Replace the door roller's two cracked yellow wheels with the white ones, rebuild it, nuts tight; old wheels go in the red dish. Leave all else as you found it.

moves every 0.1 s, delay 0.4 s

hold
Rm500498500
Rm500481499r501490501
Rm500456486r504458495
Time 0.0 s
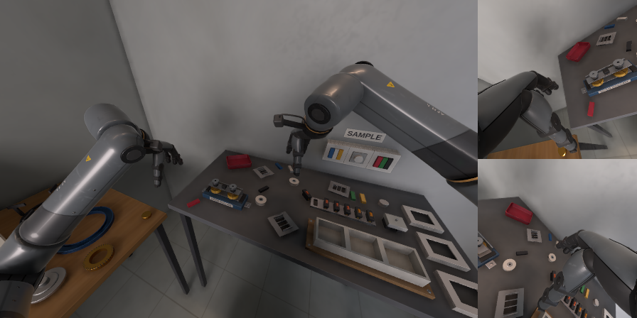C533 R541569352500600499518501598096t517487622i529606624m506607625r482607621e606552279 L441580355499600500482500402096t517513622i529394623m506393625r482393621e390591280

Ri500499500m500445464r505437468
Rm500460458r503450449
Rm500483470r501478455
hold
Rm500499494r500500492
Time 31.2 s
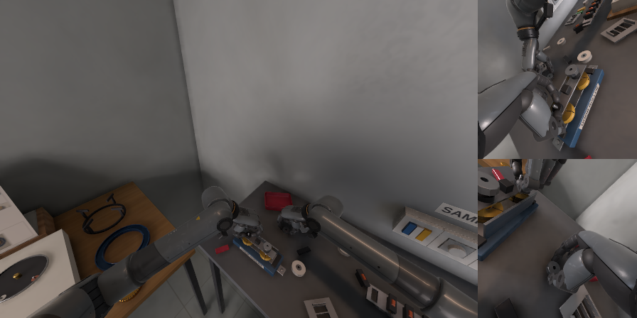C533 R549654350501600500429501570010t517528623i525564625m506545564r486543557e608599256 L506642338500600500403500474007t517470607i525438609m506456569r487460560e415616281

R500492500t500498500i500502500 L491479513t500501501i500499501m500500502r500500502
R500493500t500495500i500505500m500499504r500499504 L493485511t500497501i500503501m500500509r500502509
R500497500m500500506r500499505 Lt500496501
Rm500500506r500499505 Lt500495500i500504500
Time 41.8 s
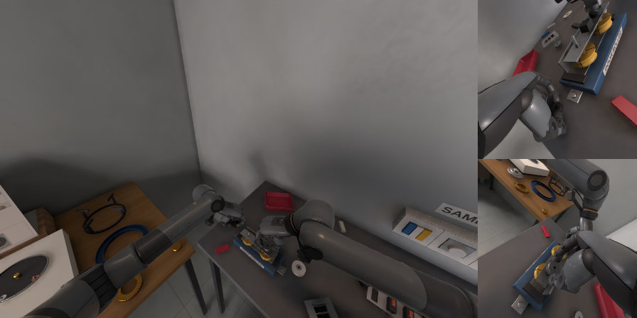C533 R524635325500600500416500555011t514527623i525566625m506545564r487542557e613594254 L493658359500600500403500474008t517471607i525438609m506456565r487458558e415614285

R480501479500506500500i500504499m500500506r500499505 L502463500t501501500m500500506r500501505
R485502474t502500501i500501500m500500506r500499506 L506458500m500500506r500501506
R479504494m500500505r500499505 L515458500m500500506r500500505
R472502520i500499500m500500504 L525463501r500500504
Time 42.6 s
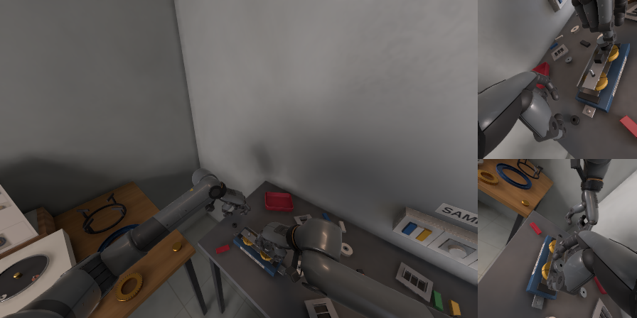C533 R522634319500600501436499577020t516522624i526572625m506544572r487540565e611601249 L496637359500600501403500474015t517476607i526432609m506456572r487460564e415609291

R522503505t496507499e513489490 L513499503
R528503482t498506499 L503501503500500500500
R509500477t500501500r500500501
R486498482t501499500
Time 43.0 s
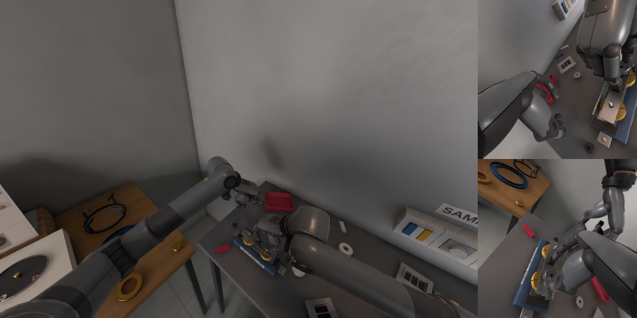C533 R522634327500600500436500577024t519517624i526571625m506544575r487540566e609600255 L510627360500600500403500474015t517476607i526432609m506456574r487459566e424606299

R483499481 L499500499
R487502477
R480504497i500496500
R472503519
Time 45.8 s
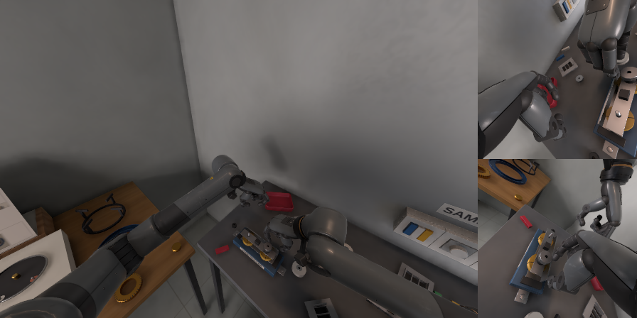C533 R530634324500600501436499577017t515524623i526571625m506544575r487540567e614597247 L512627360500600500403500474015t517476607i526432609m506456575r487459567e426605299

R490499523i500499500
R513500516
R518500519i500501500
R515500523t494505499
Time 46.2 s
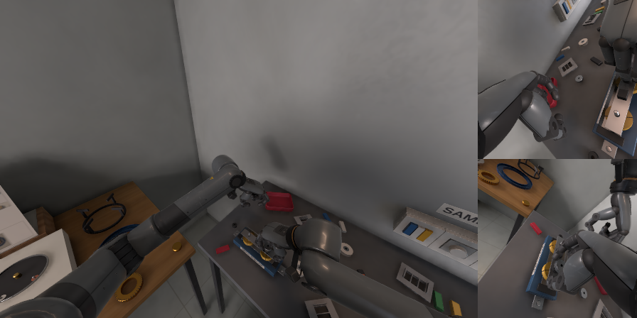C533 R522634319500600501436499577019t517522623i526571625m506544575r487540567e611601248 L513627360500600500403500474015t517476607i526432609m506456575r487459567e426605299

R522501505t495510499
R528501483t498509499e524485469
R510500477t501502500
R486499483t502499500
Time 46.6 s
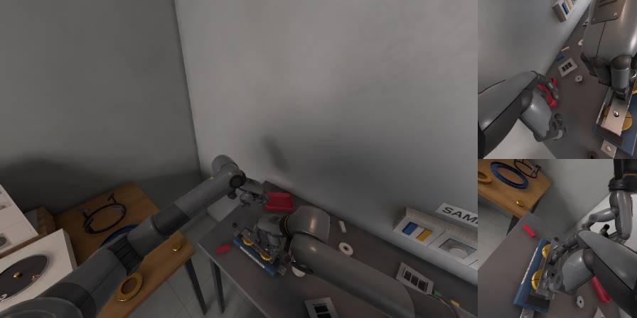C533 R522634327500600500436500577026t520514624i526570625m506544575r487540567e609600255 L513627360500600500403500474015t517476607i526432609m506456575r487459567e426605300

R482500481
R486501476
R480501496i499492499
R472500519i499493499
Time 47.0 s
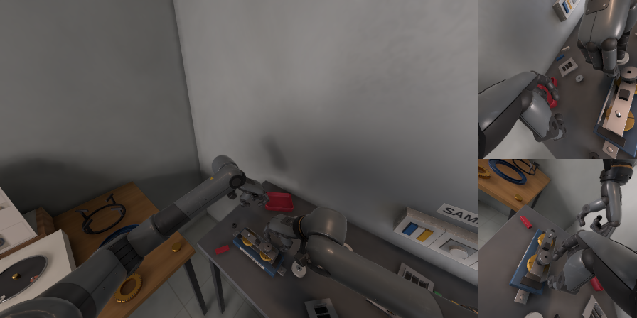C533 R529635324500600501436499577017t515524623i526571625m506544575r487540567e614597247 L512627360500600500403500474015t517476607i526432609m506456575r487459567e426605299

R490500522i500499500
R513501515
R519500519t498501500i500502500
R515500524t494504500
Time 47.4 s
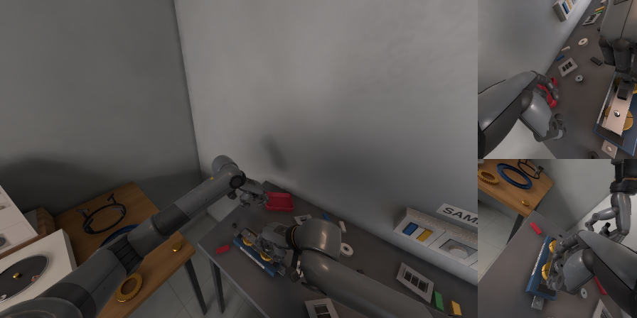C533 R522635319500600501436499577018t517522623i526571625m506544575r487540567e611601249 L513627360500600500403500474015t517476607i526432609m506456575r487459567e426606299

R522501506t495510499
R528502482t498509499
R510500477t500502500
R486498483t501499500
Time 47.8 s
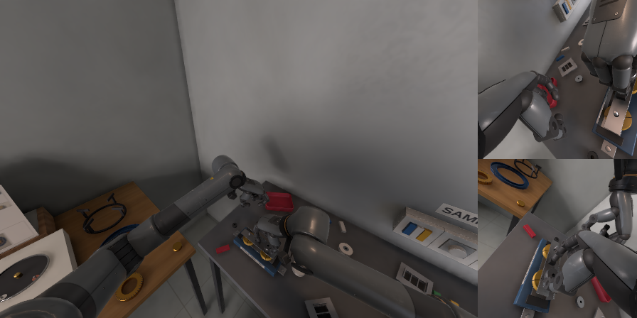C533 R523634329500600500436500577026t518515624i526570625m506544575r487540567e608600256 L513627360500600501403500474015t517476607i526432609m506456575r487459567e426606300

R482500481i500499500
R487501477t501499500i499493499
R480501496i499491499
R472499519i499492499
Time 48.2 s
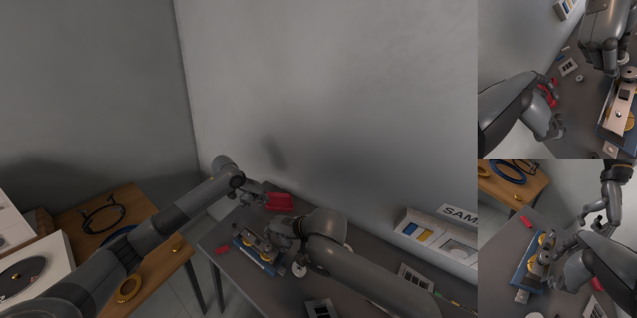C533 R529635324500600501436499577017t515524623i526572625m506544575r487540567e614597247 L512627360500600500403500474015t517476607i526432609m506456575r487459567e426605299

R490500522i500499500
R513501515
R518500519i500502501
R513500525
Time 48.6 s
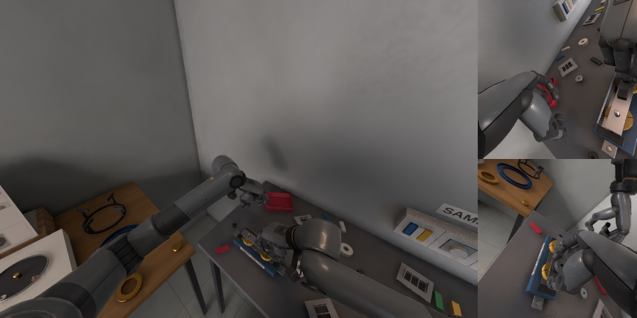C533 R520635321500600501436499577018t517522623i526570625m506544575r487540567e607603253 L512627360500600500403500474015t517476607i526432609m506456575r487459567e426606300

R509501509t497510499i500501500
R509501488
R503501481t500501500
R496501485
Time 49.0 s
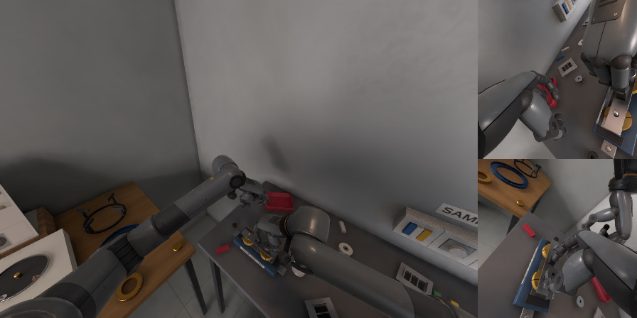C533 R522634327500600500436500577026t518514624i526570625m506544575r487540567e609601254 L513627360500600500403500474015t517476607i526432609m506456575r487459567e426606300

R496502492
Rt501499500
hold
hold
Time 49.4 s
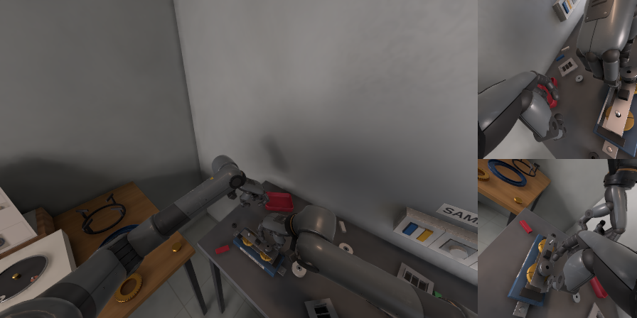C533 R525635325500600501436499577017t516524623i526571625m506544575r487540567e611600250 L513627360500600500403500474015t517476607i526432609m506456575r487459567e426605299

L500499499
hold
hold
R500499500 L500500500
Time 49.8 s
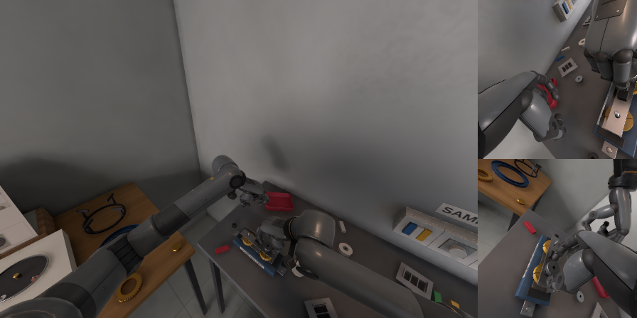C533 R524636324500600500436499577018t517522623i526571625m506544575r487540567e610600250 L512627360500600500403500474015t517476607i526432609m506456575r487459567e426605299

hold
L500499499
hold
hold
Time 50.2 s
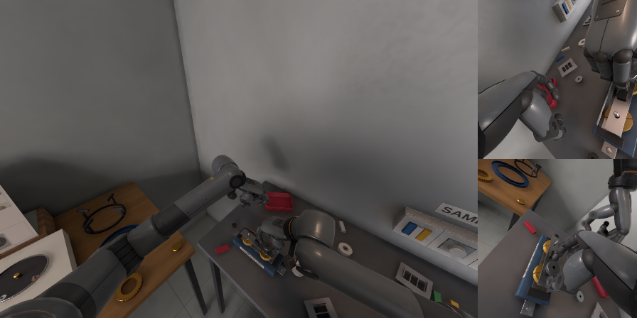C533 R524635324500600501436499577018t517522623i526571625m506544575r487540567e610600250 L512627360500600500403500474015t517476607i526432609m506456575r487459567e426605299

R500501500t500504500i500495500
hold
R500501500t500504500i500495500
Rt500504500
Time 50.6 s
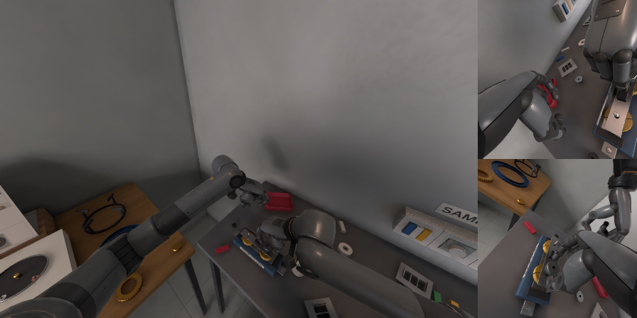C533 R524635324500600501436499577018t517522623i526571625m506544575r487540567e610600250 L513627360500600500403500474015t517476607i526432609m506456575r487459567e426605299

Rt500504499i499495499r500500499
R500500500500499500500t501512497i499487496m500500497r500500497
R500500500500494500500t502520494i498479492
R500499500500489500500t502522493i498478491m500500497r500500497
R500498500500491500500t503522493i498478491m500500497r500500497 L500500500
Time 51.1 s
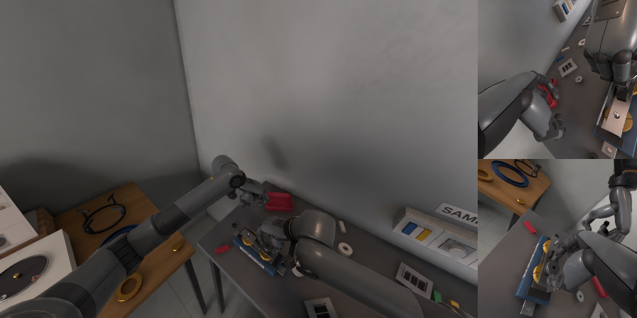C533 R524635324500600501436499577012t517526624i525566625m506544575r487540567e610600250 L513627360500600500403500474015t517476607i526432609m506456575r487459567e426605299

Rm500500497r500500497
R501498500t505521494m500500497r500500497
R500497500m500500497r500500497
hold
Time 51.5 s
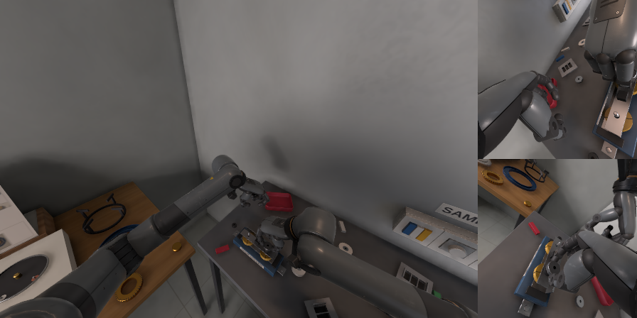C533 R524635324500600501428499570009t515528623i525564624m506544571r487540563e611599251 L513627360500600500403500474015t517476607i526432609m506456575r487459567e426605299

Rt506522493m500500497r500501498
hold
hold
R500496500m500501498r500501499 Lt500499500i500501499
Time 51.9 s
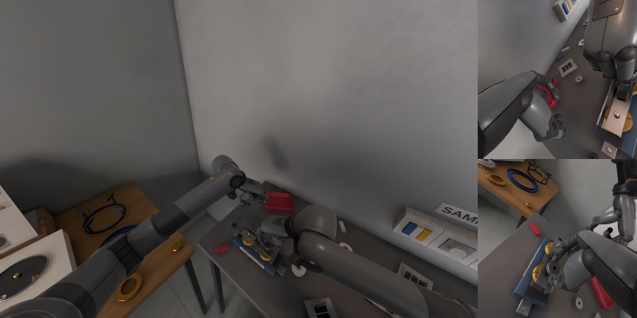C533 R524634324500600501427499569009t515528623i525564624m506544567r487540559e611598251 L513627360500600500403500474015t517476607i526432609m506456575r487459567e426605299

R503493499 Lt501497500i500504499m500500497r500500498
R516490496500501500500 Lt500499500i500501500m500500499r500501500
R531489492500503500500r500501499 L500500498i500499501m500500501r500500501
R544492488500504500500e525472466 L503500490
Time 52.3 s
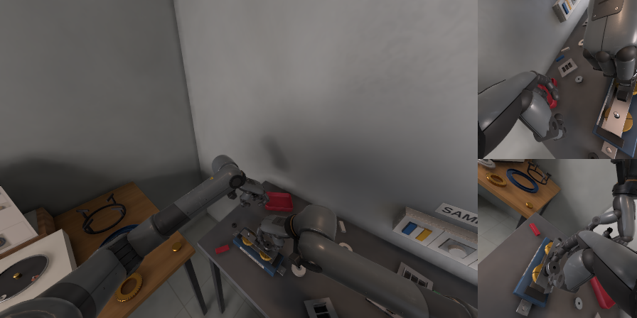C533 R524634324500600500427499569010t516528623i525564624m506544565r487541558e611598251 L512627360500600500403500474015t517476607i526432609m506456575r487459567e426605299

R551496486500504500500 L506500480
R554499486500504500500 L509501468e497513487
R553503486500505500500 L511503458
R550512487499505500500 L512504453
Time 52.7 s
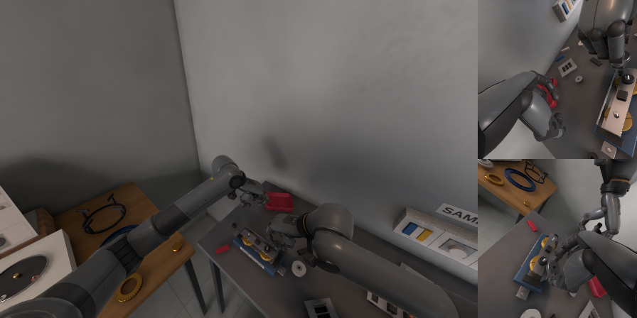C533 R533630321500600501429499571010t516528623i525564624m506545563r487542557e616593246 L513627359500600500403500474013t517474607i526433609m506456574r487460567e426606299

R545523489499504499500 L512506453
R534536493500504499500 L512513457
R522545496500504500500 L511519463
R510541498500503500500 L507522476
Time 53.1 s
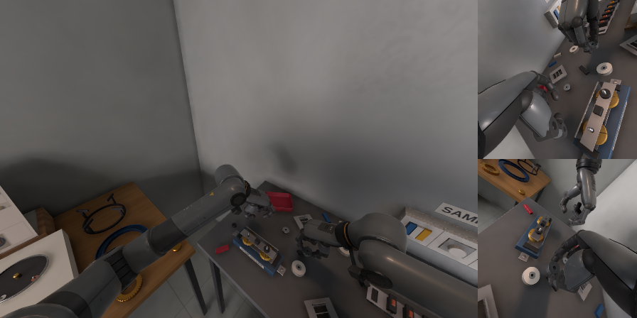C533 R559632315499600501435499576010t516528623i525564624m506545563r486543557e626573224 L517628342500600501403500474014t517474607i526432609m506456575r487460567e424612292

R503531499500502499500 L503520489
R500518500 L501513496
R499509500
R499503500500500500500
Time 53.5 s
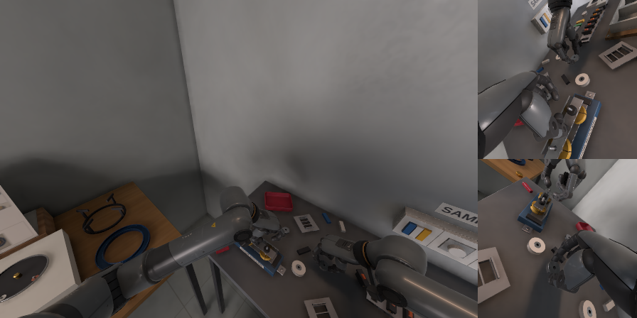C533 R569647312499600500439499579010t516528623i525564624m506545563r486543557e626573219 L521635327499600500403500474014t517474607i526432609m506456575r487460567e423616287

hold
hold
L499500501
R500500500
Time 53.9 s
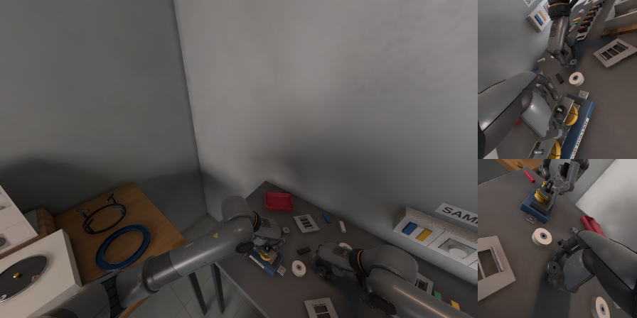C533 R569654312500600501440500580010t516528623i525564624m506545563r486543557e625580218 L522639325500600500403500474014t517474607i526432609m506456575r487460567e422618284

L499500502
Rt506522493
hold
hold
L500501500
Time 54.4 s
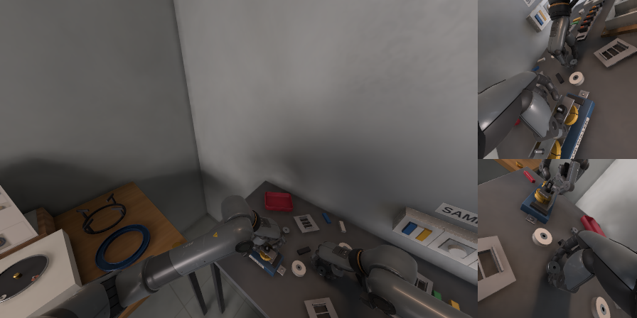C533 R569654312500600501440500580010t516528623i525564624m506545563r486543557e624580218 L522639325499600500403500474014t517474607i526432609m506456575r487460567e422618284

L500503499
L500504499
L500505500500500499500
L500506500
